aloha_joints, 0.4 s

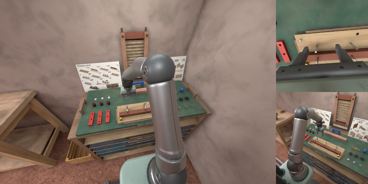R joints -6 28 8 102 -5 51 16, 539 110 149, 0 0 -100, 0 -100 0, 74. Torso joints 573. Base. Camera 13 135 719, 71 -14 -69, -19 -98 0
[-0.105, 0.487, 0.142, 1.778, -0.082, 0.883, 0.285, 0.67, 0.573, 0.000, 0.000, 0.000]

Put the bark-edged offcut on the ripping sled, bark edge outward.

[0.005, 0.680, 0.117, 1.446, -0.085, 1.018, 0.133, 0.67, 0.573, 0.000, 0.000, 0.000]
